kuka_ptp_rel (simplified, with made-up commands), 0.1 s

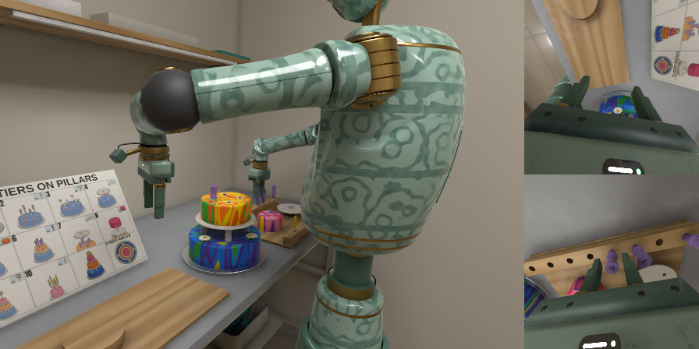R joints 27 59 -40 74 91 -86 45, 401 -505 898, 0 0 -100, -26 -96 0, 36. L joints 78 33 -91 89 107 -98 -43, 485 168 1031, 1 2 -100, 76 -65 0, 76. Torso joints 473. Base. Camera 53 824 1292, 24 -95 -21, -96 -26 6

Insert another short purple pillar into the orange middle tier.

R: PTP_REL {A1 -0.04, A2 -0.05, A3 -0.03, A4 0.03, A5 -0.04, A6 0.03, A7 0.06}
R: GRIP(0.0)
